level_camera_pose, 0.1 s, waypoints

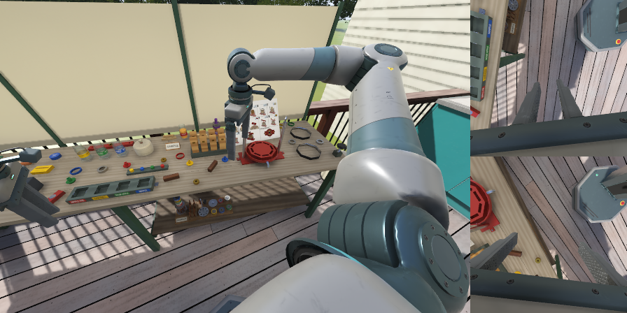R 15 352 460, 0 100 0, -37 0 -93, 128. L -517 419 218, 0 100 0, 60 0 -80, 34. Base. Head -36 41. Camera 727, 0 66 75, 100 0 0
R504588365500600500463500407128 L371605304500600500560500420034 B500500500 E500500

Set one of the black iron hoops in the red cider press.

L371608304500600500560500420034
